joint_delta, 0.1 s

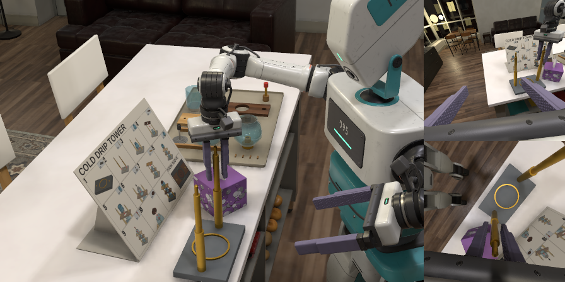R joints 101 30 -82 97 -79 102 -20, 444 -111 202, 0 0 -100, 100 -1 0, 30. L joints 13 52 55 135 -76 99 4, 356 318 349, 74 -52 -42, -58 -82 0, 128. Torso joints 392. Base. Camera 707 1114 1055, -17 -84 -52, -97 23 -4

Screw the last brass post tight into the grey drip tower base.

R507501491500506494234500 L500500501500501500500500
